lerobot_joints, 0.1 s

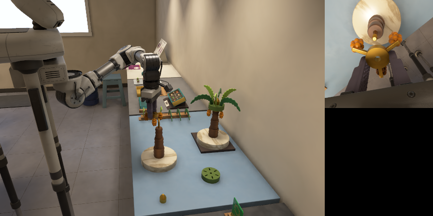R joints -22 112 74 115 63 93 -52, 544 -269 245, 0 -1 -100, -72 -70 1, 33. Torso joints 584. Base. Camera 204 -1087 674, 39 82 -41, 90 -43 0
{"j1.pos": -22.1, "j2.pos": 112.4, "j3.pos": 74.4, "j4.pos": 115.4, "j5.pos": 63.3, "j6.pos": 93.0, "j7.pos": -51.7, "grip.pos": 30, "t1.pos": 583.6, "forward.pos": 0.0, "left.pos": 0.0, "turn_left.pos": 0.0}

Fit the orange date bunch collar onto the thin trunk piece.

{"j1.pos": -21.5, "j2.pos": 112.1, "j3.pos": 74.5, "j4.pos": 114.7, "j5.pos": 63.7, "j6.pos": 93.5, "j7.pos": -52.2, "grip.pos": 0, "t1.pos": 583.2, "forward.pos": -0.1, "left.pos": 0.0, "turn_left.pos": 0.0}
